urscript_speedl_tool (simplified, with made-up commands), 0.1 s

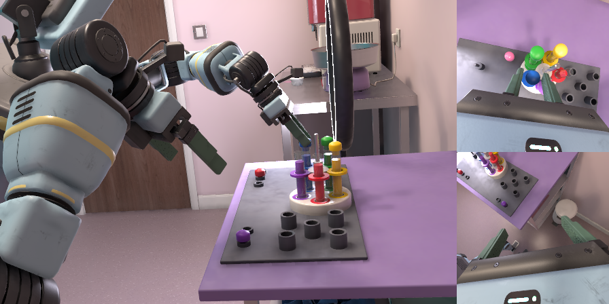R -76 204 740, 48 79 39, 63 0 -77, 110. L 148 321 1228, 56 82 -10, -16 0 -99, 38. Camera 482, -3 26 96, 99 11 0

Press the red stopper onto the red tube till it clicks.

right: speedl(in_tool([0.000, 0.000, 0.000, 0.00, 0.00, 0.00]), a=5)
right: rq_move(0)
left: speedl(in_tool([0.000, 0.000, 0.000, 0.00, 0.00, 0.00]), a=5)
left: rq_move(167)
